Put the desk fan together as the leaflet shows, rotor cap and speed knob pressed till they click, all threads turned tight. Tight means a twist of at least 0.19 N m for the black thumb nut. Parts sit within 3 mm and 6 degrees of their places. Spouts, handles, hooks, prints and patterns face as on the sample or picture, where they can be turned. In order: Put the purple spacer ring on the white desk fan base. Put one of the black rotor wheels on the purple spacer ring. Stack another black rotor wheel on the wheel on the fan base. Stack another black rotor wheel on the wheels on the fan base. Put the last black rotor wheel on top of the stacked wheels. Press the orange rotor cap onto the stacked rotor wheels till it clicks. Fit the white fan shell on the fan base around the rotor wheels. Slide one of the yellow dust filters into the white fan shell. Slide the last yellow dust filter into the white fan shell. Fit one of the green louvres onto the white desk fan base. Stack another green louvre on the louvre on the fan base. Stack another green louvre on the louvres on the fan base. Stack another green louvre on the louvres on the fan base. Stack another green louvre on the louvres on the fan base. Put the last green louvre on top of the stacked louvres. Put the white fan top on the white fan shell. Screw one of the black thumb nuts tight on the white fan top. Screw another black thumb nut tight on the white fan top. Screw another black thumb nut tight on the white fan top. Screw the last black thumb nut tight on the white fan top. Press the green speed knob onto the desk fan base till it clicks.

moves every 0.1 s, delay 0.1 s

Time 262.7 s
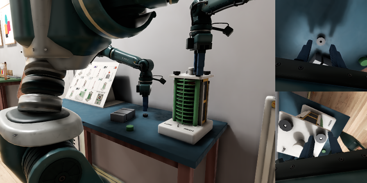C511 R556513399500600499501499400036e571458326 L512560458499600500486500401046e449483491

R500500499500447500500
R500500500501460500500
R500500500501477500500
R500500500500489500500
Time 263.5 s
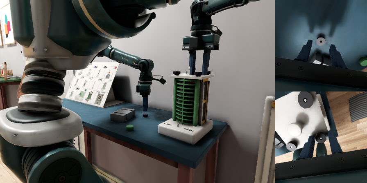C511 R556513399499600500567500426035e571459326 L512560458499600500486500401046e449483491

hold
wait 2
R500500500500500499492
R500500500500505500500
R500500500500525500500e500497499
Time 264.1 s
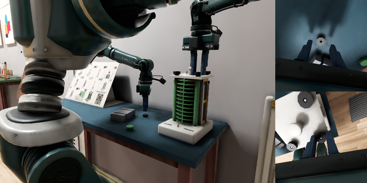C511 R556513399500600500567500426025e571459326 L512560458499600500486500401046e449483491

R500500500500544500500
R500500500500553500500
R500500500500555500500
R500500500500555501500e499495500
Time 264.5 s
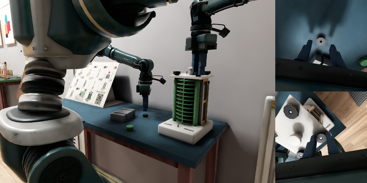C511 R556513399500600500519500402025e571458326 L512560458499600500486500401046e449483491

R500500499500555501500
R500500499500555501500
R500500499499555501500
R500500499499555501500
